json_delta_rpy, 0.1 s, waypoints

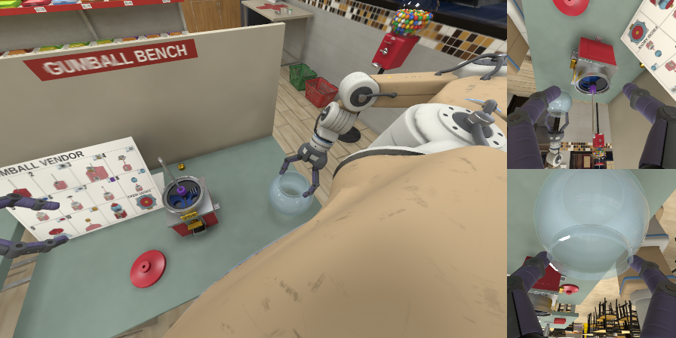R 190 -366 180, 5 41 -91, -99 13 0, 93, tips 0 -57 146, 0 53 147. L 428 148 334, -2 -50 -87, 100 -3 -1, 76, tips 0 47 146, 0 -46 147. Base. Head -44 53. Camera 69 -54 665, 43 -42 -80, -70 -71 0

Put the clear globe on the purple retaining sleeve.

{"right": {"position": {"x": 41.9, "y": 26.8, "z": 30.3}, "rotation": {"roll": 0.4, "pitch": -0.3, "yaw": 0.0}, "grip": 0.62, "thumb": {"thumb_x": 0.0, "thumb_y": 21.4, "thumb_z": -0.1}, "index": {"index_x": 0.0, "index_y": -30.6, "index_z": -3.0}}, "left": {"position": {"x": 0.5, "y": 1.0, "z": -0.1}, "rotation": {"roll": -0.2, "pitch": 0.1, "yaw": -0.1}, "thumb": {"thumb_x": 0.0, "thumb_y": 0.2, "thumb_z": 0.0}, "index": {"index_x": 0.0, "index_y": -0.3, "index_z": 0.0}}, "base": {"forward": -0.2, "left": -0.3, "turn_left": 0.0}, "head": {"pan": 0.6, "tilt": 0.0}}
